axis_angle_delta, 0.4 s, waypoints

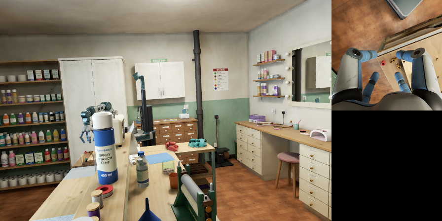R 607 229 124, -1 0 -100, 0 100 -1, 73, tips 0 -46 157, 46 0 157, 0 46 158, -45 0 157. Base. Camera 939 2206 564, -53 -84 -10, -84 54 -6

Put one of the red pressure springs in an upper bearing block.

position: 4.2 2.2 -3.4; rotation: 0.07 -0.11 -0.99 5.7; gripper: 7.3; thumb: 0.0 -0.1 0.0; index: 0.0 0.0 0.0; middle: 0.0 0.0 -0.1; ring: 0.0 0.0 0.0
base: 0.0 0.0 0.0
